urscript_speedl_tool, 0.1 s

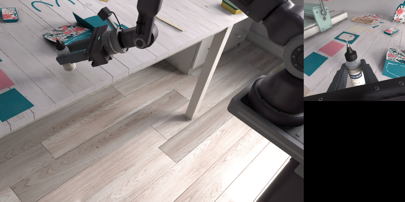R -151 541 730, -84 52 16, 9 -16 98, 34. Camera 614, 13 67 73, 98 -18 0

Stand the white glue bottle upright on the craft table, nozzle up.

speedl(in_tool([0.027, 0.012, 0.006, 0.03, 0.57, 0.36]), a=5)
rq_move(182)
